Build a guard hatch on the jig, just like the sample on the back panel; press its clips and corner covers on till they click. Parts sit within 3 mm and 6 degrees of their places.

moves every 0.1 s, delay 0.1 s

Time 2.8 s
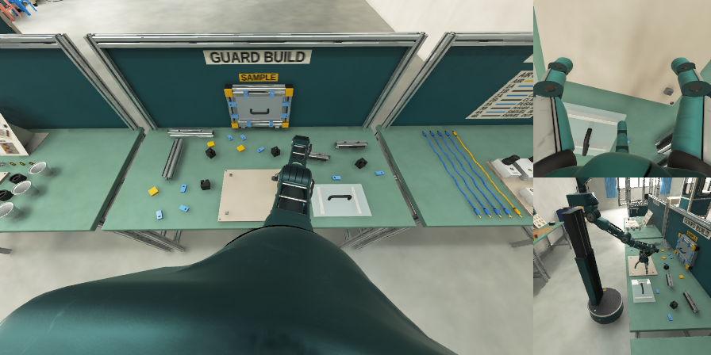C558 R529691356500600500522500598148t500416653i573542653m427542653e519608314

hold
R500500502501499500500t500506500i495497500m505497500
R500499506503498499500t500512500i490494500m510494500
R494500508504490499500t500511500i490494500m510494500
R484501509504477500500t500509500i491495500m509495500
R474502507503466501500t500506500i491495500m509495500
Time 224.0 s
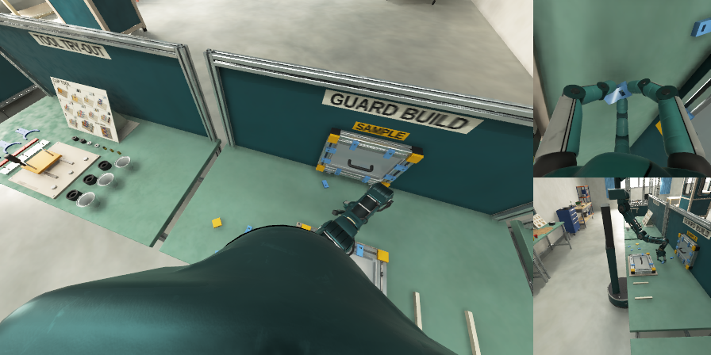C558 R599696322519593532563463569021t500481651i515509651m483510651e546627277

R520495472504545505500i491494495m511491494
R520493472504545506500i491494495m511491494
R519491472504546507500i491493495m510491494
R517487472503545507500i492494495m510491494
R515485470503545508500i492494495m510491494
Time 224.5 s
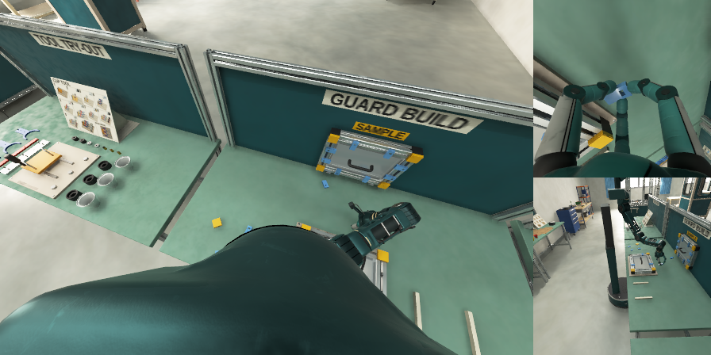C558 R608692308529594518595470503021t500481651i515509651m483510651e549628269

R514484466503545509500i492494495m510490494
R512485460503544510500i492493496m510490494
R508488453503544512500i492493496m510490494
R504493447503544513500i492493496m510490494
R500498443502543513500i492493496m510490494
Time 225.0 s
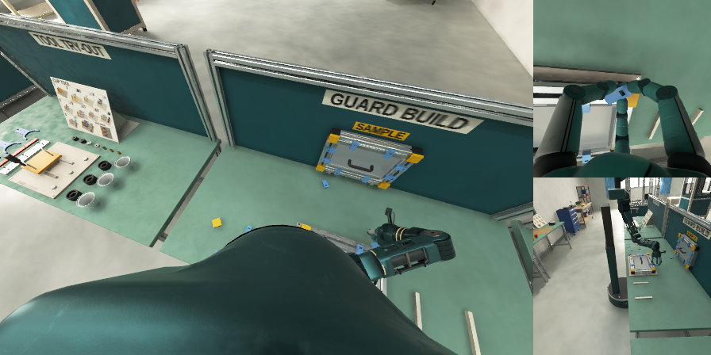C558 R614685283517599501564490424021t500481651i515509651m483510651e551630255

R496502444502539512500t500508497i494495497m508491496
R494506456502530510500t500506497i496496498m506493496
R494509470501521507500i496496498m506492496
R497509484500512504500i496496498m507492496
R498509493500505502500i496496498m506492497
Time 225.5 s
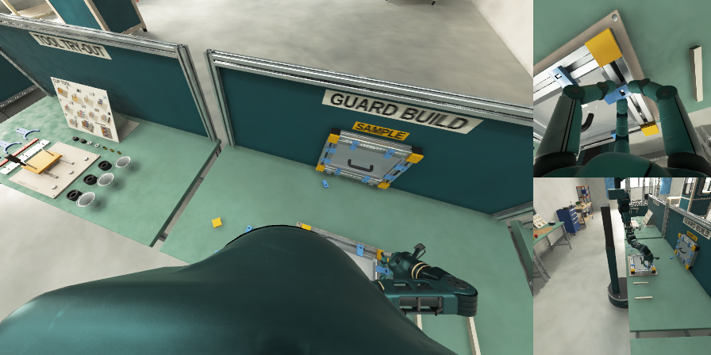C558 R612688263500600500520500402022t500481651i516509651m483510651e549632245

Ri496496498m506492497
R500502499t500507498i496496498m507492496
Ri496496498m507492496
Ri496496498m507492496
Ri496496498m507492496
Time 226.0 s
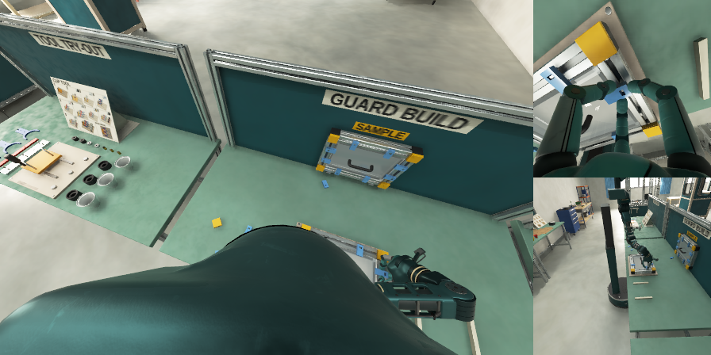C558 R612689262500600500519500402022t500481652i516509652m483510652e549632245

R501500501i496496498m507492496
R501501501499499500500t500507497i496496498m507492496
R501501500i496496498m507492496
R501502500i496496498m507492496
R500503500i496496498m507492496
R500504500i496496498m507492496
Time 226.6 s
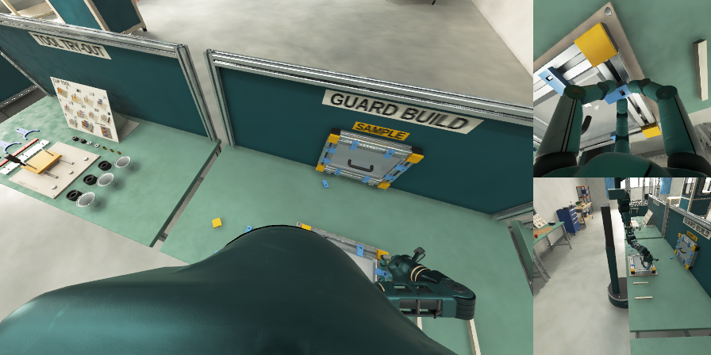C558 R612690262500600499520499402022t500481652i516509652m483510652e550632245

R500504500i496496498m507492496
R500503500i497496498m507492496
R500502500i497496498m507492496
Ri497496498m507492496
Ri497496498m506491496
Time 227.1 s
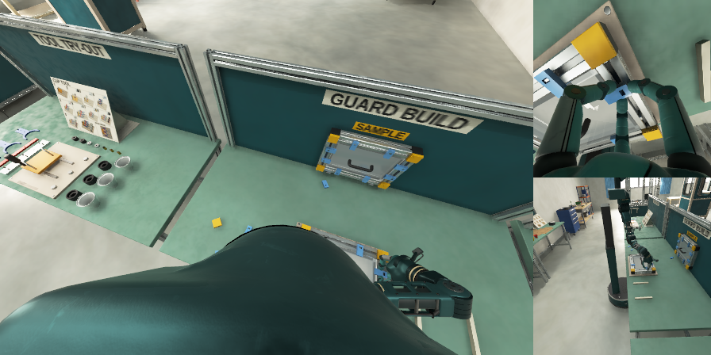C558 R612692262500600499520500402022t500481652i516509652m483510652e550632245

Ri497496498m506491496
Rt500506498i497497499m505494497
R500501500t500502499i499499499m502498499
R500503500t500499500i501500500m499500500
Rt500499500i501501500m499501500
Rt500498500i502501500m498501500
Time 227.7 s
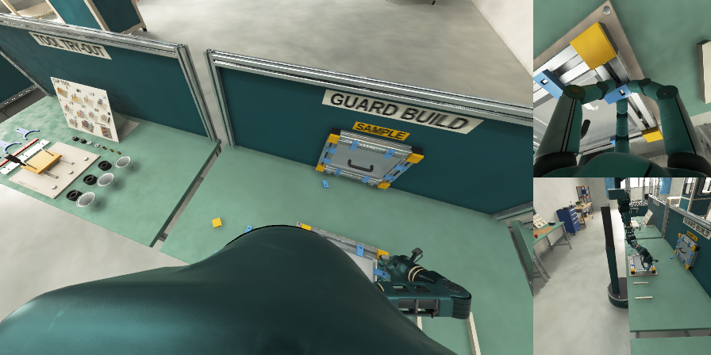C558 R612692262500600499520500402025t500479652i517510652m481511652e550632245

Rt500498500i502501500m498501500
R500499500t500495500i505503500m496502500
R499494500
R499488500t500496500
R494490502i502501500
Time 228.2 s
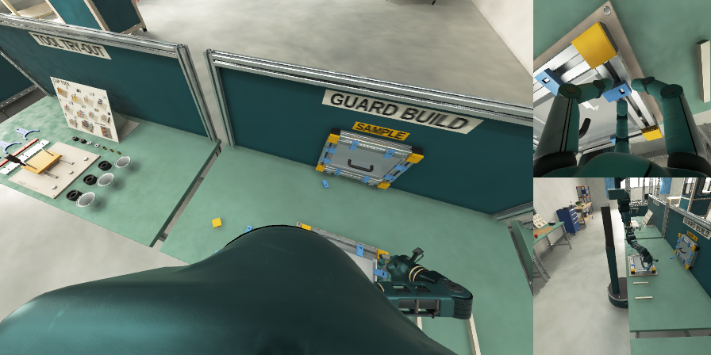C558 R612690262500600500520500402035t500474652i522513652m477513652e549632245

R488495504i502501500
R483499505i501501500
R483501505i501500500
R488504504i500500501
R496507501
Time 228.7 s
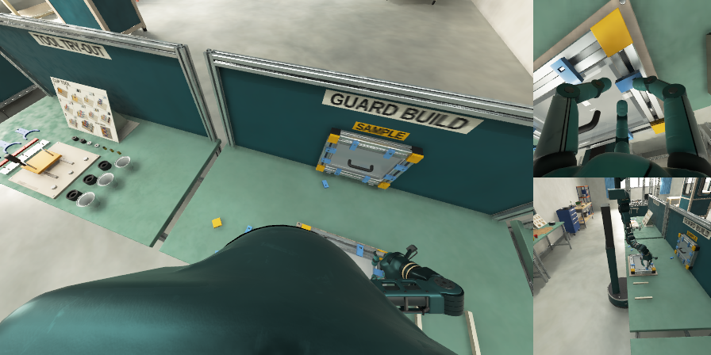C558 R605689264500600499520499402038t500473652i524514652m477513652e543636246

R500507500
R500507500
Ri502501501
R498506500
Ri503502502
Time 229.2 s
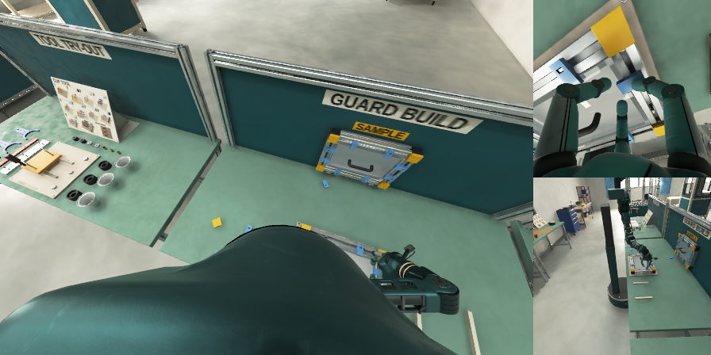C558 R606690264501600500520499402036t500473652i522513651m477513652e543636246

hold
R498505500t500502500i502501502m501499500
R498500500t500504500i499499502m503498500
R498494500t500504500
R500492501500499500500t500504500i497498500m503498500
R501490504500497499500t500504500i495497500m503498500
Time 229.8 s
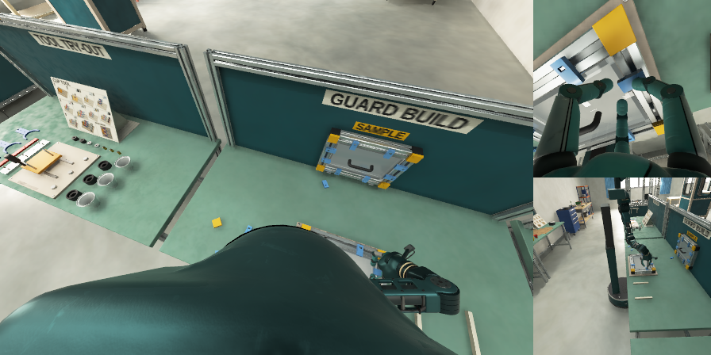C558 R605689264500600499520499402031t500477652i521512653m479512652e542636246

R503491514499489495500t500504500m503498500
R505492524498480491500t500504500i496498500m503498500
R506496536496470487500t500504500i495497500m503498500
R506500545496463484500t500504500m503498500
R503504548495459483500t500504500i496497500m504498500
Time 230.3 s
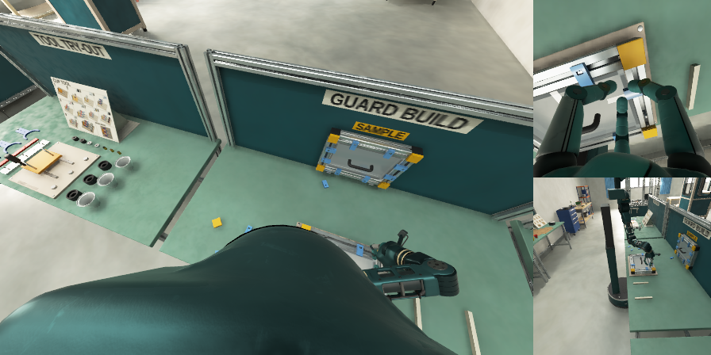C558 R607685277517599498553490416019t500483652i515509653m484509652e542636253

R499507546495457484500t500504500i495497500m504498500
R495510541495457486500t500504500i495497500m504498500
R493512536494456487500t500504500m504498500
R490513532493456489500m504498500
R488513529492456490500t500502499i495497498m503498499
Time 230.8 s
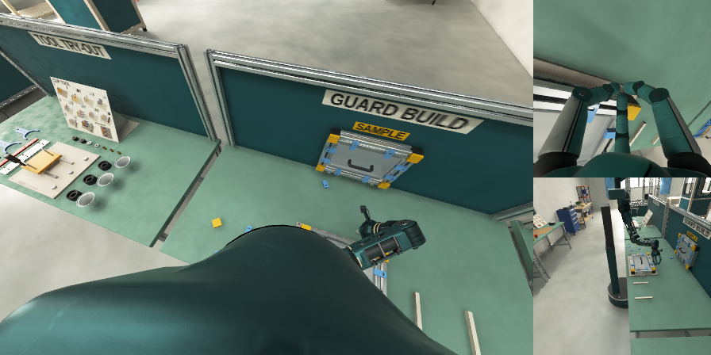C558 R606690299540591512591463479006t500489652i509505653m489506652e539636262

R487512528492456491500t500501500i500500499m501499500
R486510528492455491500i501500500
R485507527491456492500
R484505527491456492500m501500500
R484503527491455492500
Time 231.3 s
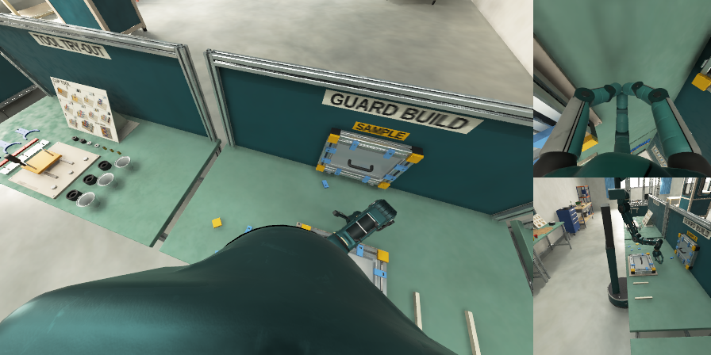C558 R599695314536588530568453556003t500490652i508505652m491505652e535636269

R484503527491455492500
R485503527492456492500
R486503526492456492500
R486502526492456491500
R486502526492456490500
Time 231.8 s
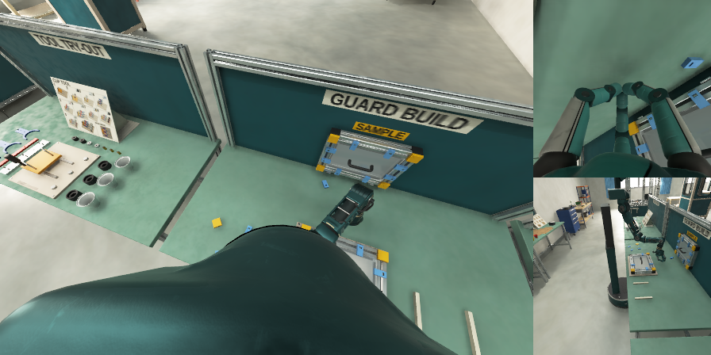C558 R591697329520589540495460592003t500491652i508505652m491505652e532635276

R486502526492456489500
R486502526492456489500
R484501527491457487500
R482500529491458486500
R480500530491458485500
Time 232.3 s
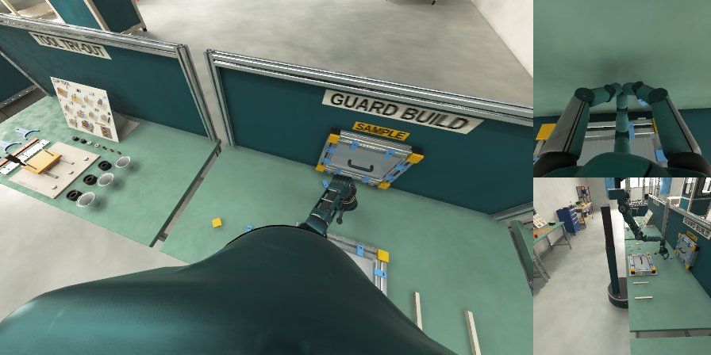C558 R582698343507593535423483561003t500491652i508505652m491505652e526635280

R480499530492457485500
R482500528492457485500
R485500527492458485500
R492500524492458485500
R499500522492459484500
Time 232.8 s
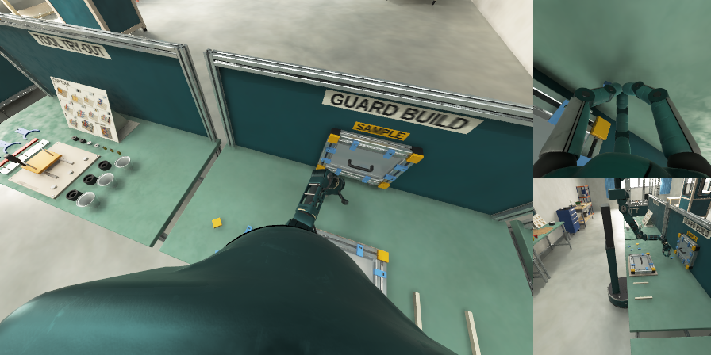C558 R573698359509596525402513487003t500491652i508505652m491505652e521635283

R507498520493462483500
R512497517495467482500
R512499511497478486500
R509501506499488492500
R505500503500494496500
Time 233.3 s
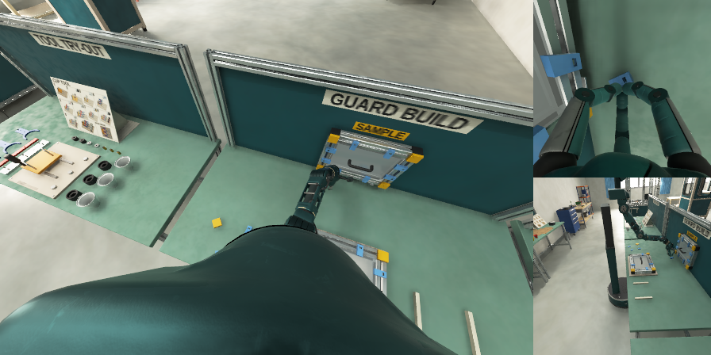C558 R577697367523594523432533435003t500491652i508505652m491505652e523634285

hold
R500500500501500500500
hold
hold
R501507503
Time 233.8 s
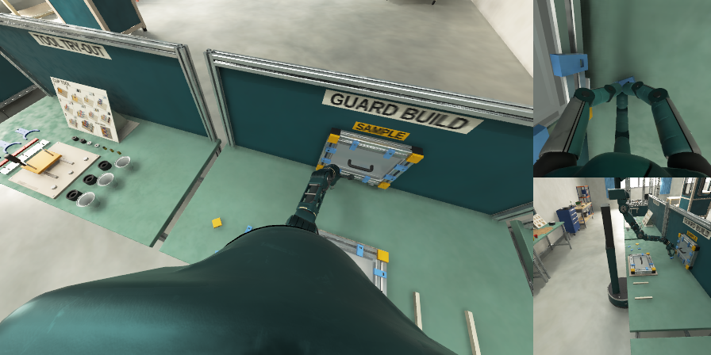C558 R578697368524594525435535433003t500491652i508505652m491505652e523634285

R502514506
R501515505
R500512501
R499506498
R498504494
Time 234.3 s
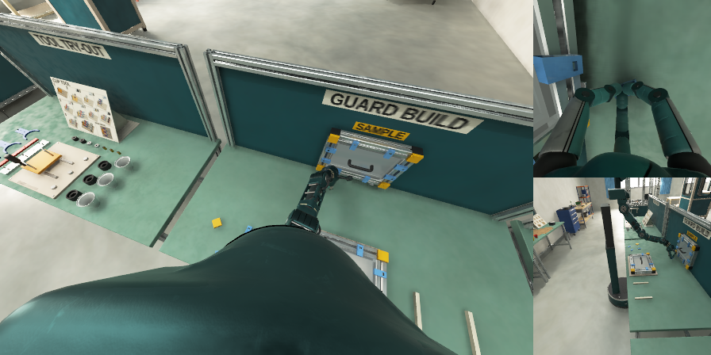C558 R579703370524594525435535433002t500491652i509505652m493504651e525631289

R497503491
R497503489m498501502
R496503486m497502502
R495503484
R494503483m497502502
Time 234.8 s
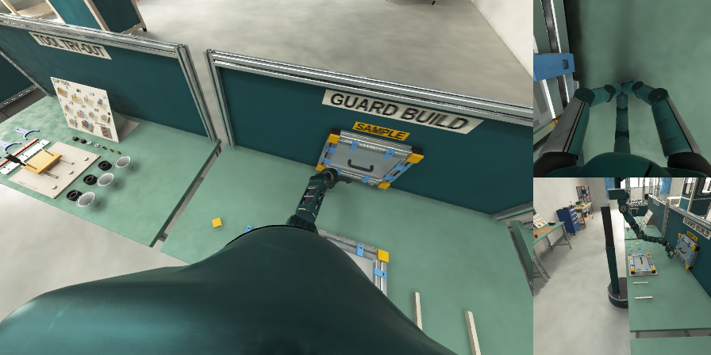C558 R577703365524594525435535433002t500490652i508505652m493504651e522635282

R494503484m496502503
R496501488
R499499493
R500494497m496502502
R500490499
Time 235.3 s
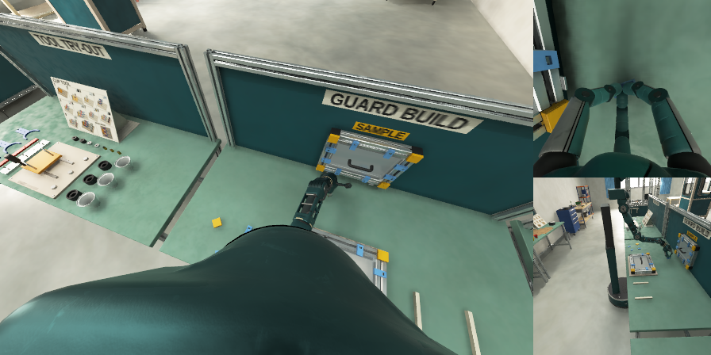C558 R575702360524594525434535433003t500490652i509505652m491505653e519638277

R500492500m500500499
Rm502499499
Rm502499499
hold
R500499500t500497500i502501500m498501499
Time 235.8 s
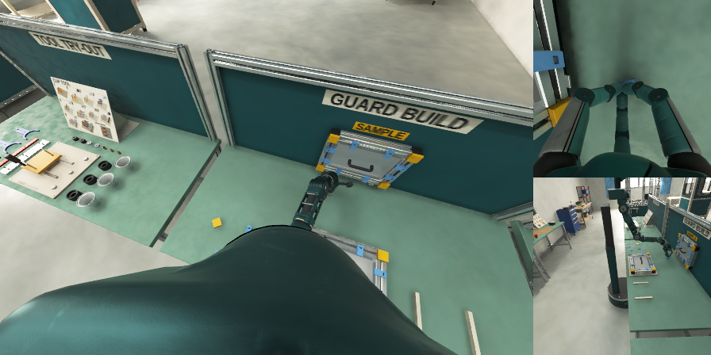C558 R575700360524594525434535433004t500490652i509505652m491505653e519639276

R500498500499501501500t500491500i507504500m493504499
R500497500497501503500t500486500i512507500m489507500
R500496501495501505500t500486500i513508500m487507500
R501497500494502507500
R501498499491504510500m495503500
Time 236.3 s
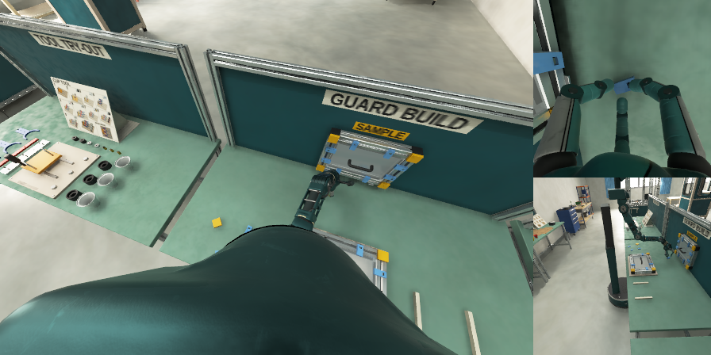C558 R575698360520596519432528432031t500475652i520512652m480512652e520637279

R502498499488504512500
R501498500489503511500
R501499499492502509500
R501500499495502506500
R501500499497501504500
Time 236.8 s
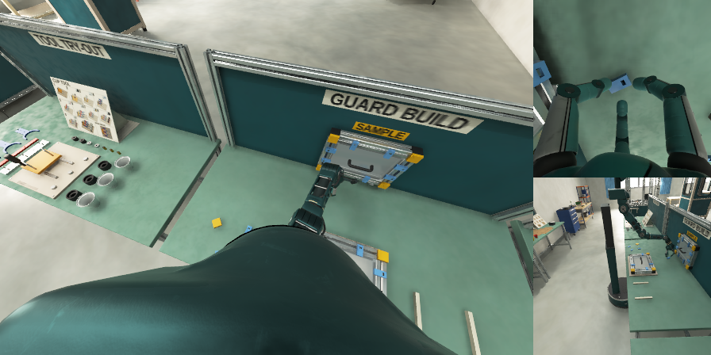C558 R575698358502600501425502434038t500473652i524514652m477514652e528629290

hold
R501500500
hold
hold
R499509501500501500500
R499517501500502500500
